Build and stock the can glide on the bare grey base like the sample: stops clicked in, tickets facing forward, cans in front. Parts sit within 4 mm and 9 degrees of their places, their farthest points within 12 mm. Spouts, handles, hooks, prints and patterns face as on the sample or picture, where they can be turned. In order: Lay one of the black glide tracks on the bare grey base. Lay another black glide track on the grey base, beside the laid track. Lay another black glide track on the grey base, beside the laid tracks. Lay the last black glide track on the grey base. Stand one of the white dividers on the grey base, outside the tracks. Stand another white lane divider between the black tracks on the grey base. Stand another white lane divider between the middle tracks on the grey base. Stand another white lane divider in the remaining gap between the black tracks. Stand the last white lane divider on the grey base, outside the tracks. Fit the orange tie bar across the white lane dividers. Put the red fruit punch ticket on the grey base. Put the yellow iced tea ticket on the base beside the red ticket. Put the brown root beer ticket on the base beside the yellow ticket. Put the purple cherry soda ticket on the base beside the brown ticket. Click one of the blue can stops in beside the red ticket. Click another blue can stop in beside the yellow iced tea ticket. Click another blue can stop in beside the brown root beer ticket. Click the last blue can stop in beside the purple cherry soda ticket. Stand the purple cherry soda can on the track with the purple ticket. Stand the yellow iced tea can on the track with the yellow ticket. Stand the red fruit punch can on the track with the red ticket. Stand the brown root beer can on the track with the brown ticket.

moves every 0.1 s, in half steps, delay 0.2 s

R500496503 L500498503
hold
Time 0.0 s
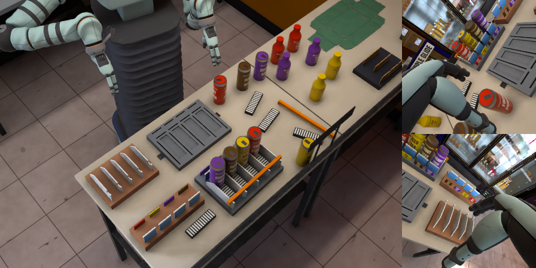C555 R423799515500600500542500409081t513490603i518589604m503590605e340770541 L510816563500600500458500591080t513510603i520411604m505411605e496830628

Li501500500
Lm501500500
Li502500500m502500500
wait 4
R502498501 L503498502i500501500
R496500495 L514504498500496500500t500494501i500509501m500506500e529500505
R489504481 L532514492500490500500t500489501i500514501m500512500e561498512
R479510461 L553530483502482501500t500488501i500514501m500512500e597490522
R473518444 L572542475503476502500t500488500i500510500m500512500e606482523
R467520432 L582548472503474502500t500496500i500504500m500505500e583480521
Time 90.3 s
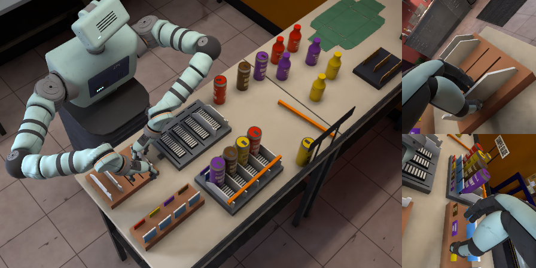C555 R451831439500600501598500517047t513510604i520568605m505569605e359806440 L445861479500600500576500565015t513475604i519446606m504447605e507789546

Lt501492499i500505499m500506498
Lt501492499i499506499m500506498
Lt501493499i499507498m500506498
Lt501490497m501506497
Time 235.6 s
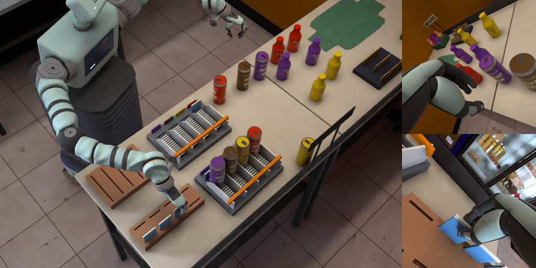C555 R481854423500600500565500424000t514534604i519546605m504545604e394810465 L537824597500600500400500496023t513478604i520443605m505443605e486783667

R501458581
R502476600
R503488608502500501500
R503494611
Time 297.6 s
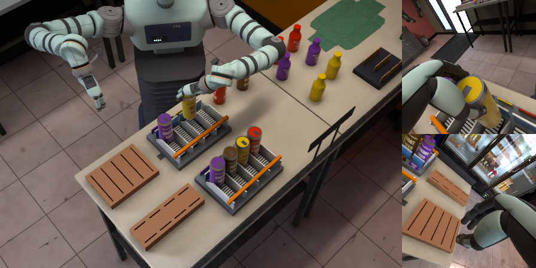C555 R415801493500600500545500411017t510525604i518554606m503555605e356786562 L490826521493594534598500520043t513485604i520430605m505428605e569803557

hold
hold
L503494502
hold
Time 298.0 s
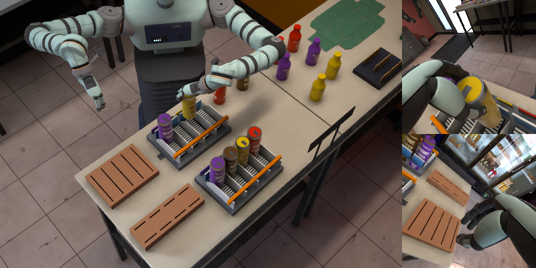C555 R415801493500600500545500411017t510525604i518554606m503555605e356786562 L490826521493594534598500520043t513485604i520430605m505428605e569803557

hold
hold
L502508507497504500500
L504522508494506501500
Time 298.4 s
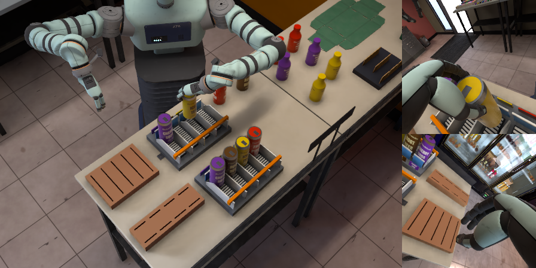C555 R415801493500600501545500411017t510525604i518554606m503555605e356786562 L491826521493594534598500520043t513485604i520430605m505428605e569803558

L504532505
L502538504
L500532503498500499500
L500522503
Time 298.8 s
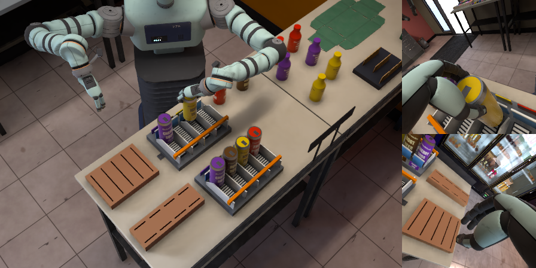C555 R415801494500600500545500411017t510525604i518554606m503555605e356786562 L491831522494595532598500518043t513485604i520430605m505428605e570807558

L500514503
L500508503
hold
hold
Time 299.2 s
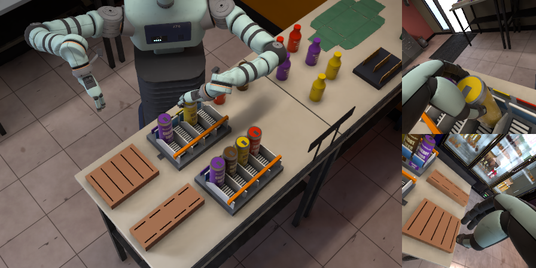C555 R415801493500600501545500411017t510525604i518554606m503555605e356786562 L491838522494595531598500518043t513485604i520430605m505428605e571810558

hold
L500500503t501490498i500505500m500505499
Lt499500500i500501500m500501500
Lt500501500i500499500m500499500
Lt500501500i500498500m500498500
Lt500501500i500497500m500497500
Lt500502500i500497500m500497500
Lt500512500i500493500m500492500
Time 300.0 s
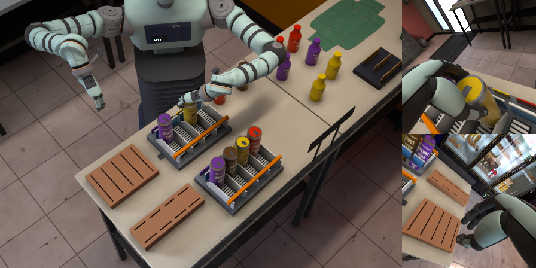C555 R415801494500600500545500411017t510525604i518554606m503555605e356786562 L491839522494595531598500518047t513488604i520428605m505427605e571811558

Lt500511500i500495500m500495500
Li500498500m500498500
Li500501500m500502500
Lt500501500
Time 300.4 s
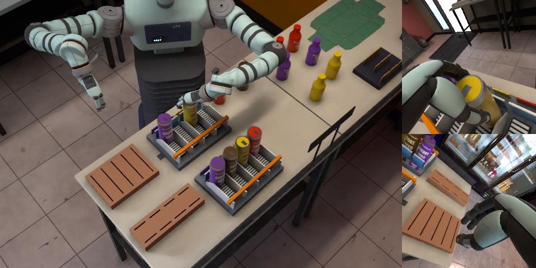C555 R415801494500600500545500411017t510525604i518554606m503555605e356786562 L491839522494595531598500518063t513497605i520422605m505420605e571811558

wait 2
L500486503
L500472503
L500456503497500500500
L502444504493500500500
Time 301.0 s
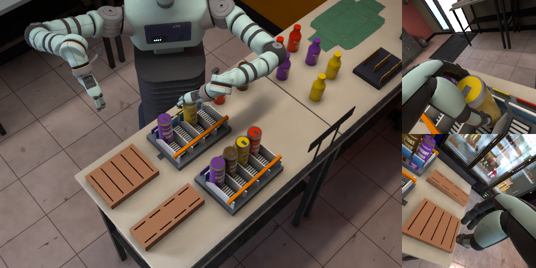C555 R415801494500600500545500411017t510525604i518554606m503555605e356786562 L491838522494595531598500518064t513499605i520423605m505422605e570810558

L502444504484500498500
L501448506475500496500
L500448507471500495500
L500450507471500495500
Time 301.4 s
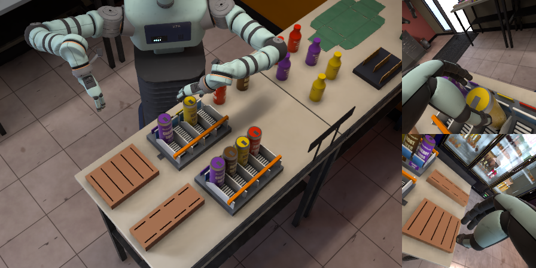C555 R415801494500600500545500411017t510525604i518554606m503555605e356786562 L491829522495596527598500517064t513499605i520423605m505422605e571804559

L501460506476500495500
L501470506482500497500
L500482503490500497500
hold
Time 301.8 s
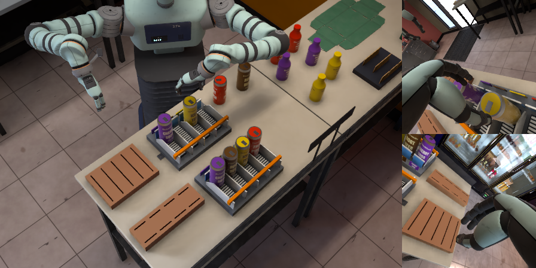C555 R415801494500600500545500411017t510525604i518554606m503555605e356786562 L491819522498600506598500517064t513499605i520423605m505422605e572798561

hold
hold
hold
hold
B498501504
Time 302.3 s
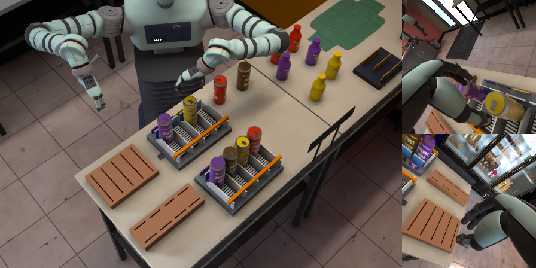C555 R415801493500600501545500411017t510525604i518554606m503555605e356787562 L491816522500600500598500517064t513499605i520423605m505422605e572797561

B492503517
L504496505499500502500 B484507535
B476509550
B471511558
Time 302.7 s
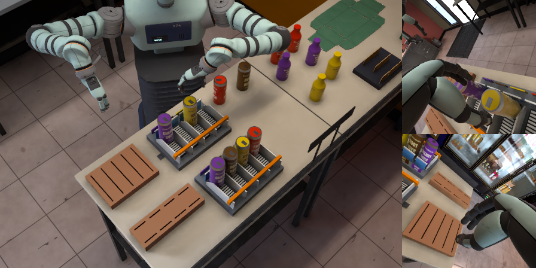C555 R420802493500600501548501413017t510525604i518554606m503555605e358786561 L495816525501600501598499521064t513499605i520423605m505422605e574797565

B470512561
B472511558
B477509548
B484506534
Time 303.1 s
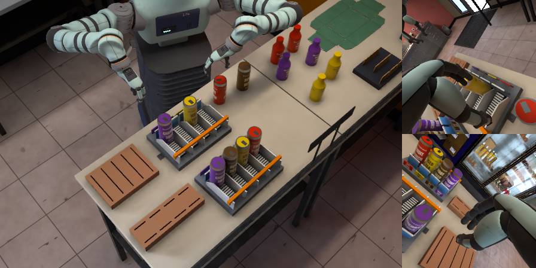C555 R451800503500600500563500423017t510525604i518554606m503555605e376786556 L519815547500600499592501538064t513499605i520423605m505422605e588797597

B493503516
hold
hold
hold
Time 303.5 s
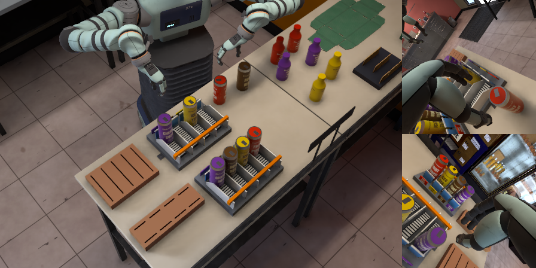C555 R464800507500600500569500428017t510525604i518554606m503555605e387787554 L528816557500600499589501546064t513499605i520423605m505422605e593797618

hold
hold
hold
hold
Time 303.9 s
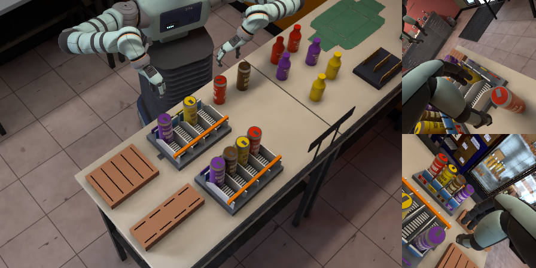C555 R463801506500600500569500428017t510525604i518554606m503555605e387786554 L527816556500600500589500546064t513499605i520423605m505422605e593797618

hold
L493510500500508500500t500502500i500497500m500497500
L483524499500516500500
L477540497500526500500m500498500
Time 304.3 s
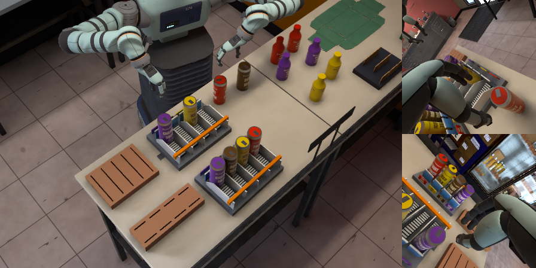C555 R463801506500600501569500428017t510525604i518554606m503555605e387787554 L527816556500600500589500545064t513499605i520423605m505422605e593797618

L474554498500532500500
L477562497500534500500
L484560498498532499500
L492548501498524499500
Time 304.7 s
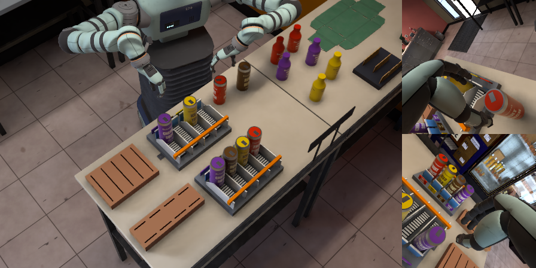C555 R463801507500600500569500428017t510525604i518554606m503555605e387786554 L522827555500600500597500525068t513501605i520420605m505420605e591804612

L498532503500516500500
L500514503
L500502503
hold
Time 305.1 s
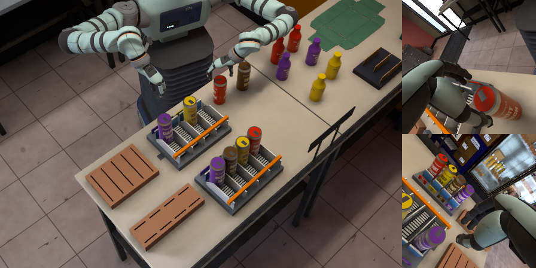C555 R463801507500600500569500428017t510525604i518554606m503555605e387786554 L521837555500600500600500509068t513501605i520420605m505420605e588812609

hold
L500508503
L500522503
L500530503
L502534504
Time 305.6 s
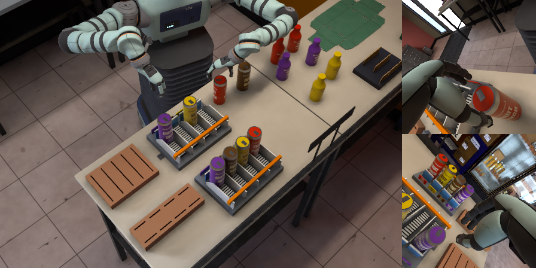C555 R463801507500600500569500428017t510525604i518554606m503555605e387786554 L521838555500600500600500509068t513501605i520420605m505420605e588813609

L500530503
L500524503500498500500
L500512503
hold
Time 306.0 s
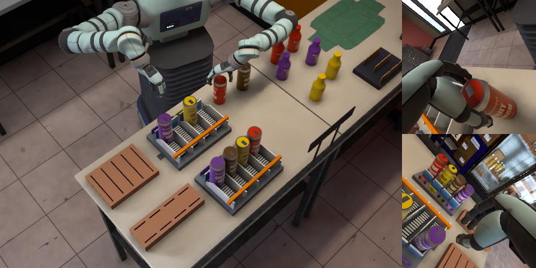C555 R463801507500600501569500428017t510525604i518554606m503555605e387786554 L521845555500600500600500509068t513501605i520420605m505420605e589817609

hold
Lt500498500i500503500m500503500
Lt500495500i500505500m500505500
Li500506500m500505500
Lt500496500i500506500m500505500
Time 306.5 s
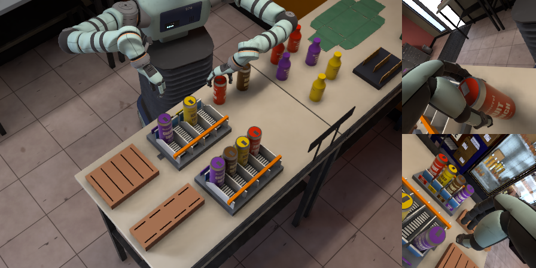C555 R463801507500600500569500428017t510525604i518554606m503555605e387786554 L520847555500600500599500510067t513501605i520421605m505420605e589819610

Lt499495500i500506500m500505500
Li500505500m500505500
Lt500496500i500505500m500505500
Lt500496500i500505500m500505500
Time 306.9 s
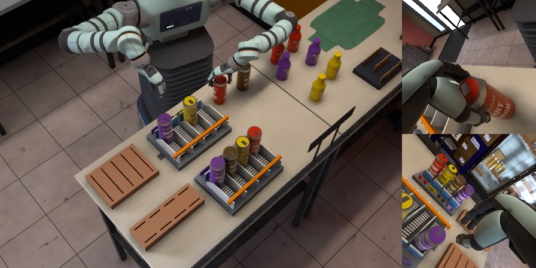C555 R463801507500600500569500428017t510525604i518554606m503555605e387786554 L521847555500600500599500510053t513494605i520429605m505428605e589818610

Lt500496500i500501500m500505500
Lt500501500i500499500m500505500
Lt500497500i500502500m500501500
Lt501489499i499506500m500504499
Lt501481498i499509499m500507498
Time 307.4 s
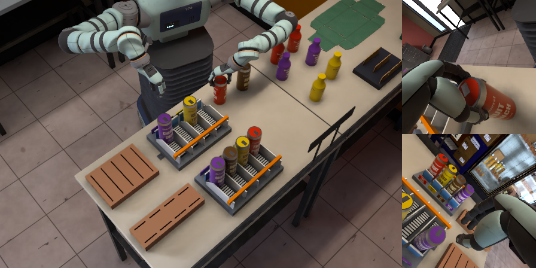C555 R463801507500600500569500428017t510525604i518554606m503555605e387786554 L520847555500600500599500510047t513492605i520432605m505433605e589818610

Lt501480497i499509499m500508498
Lt501479497i499511499m500510498
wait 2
L500488503500492500500
L500476503500482500500
L499468502499474502500
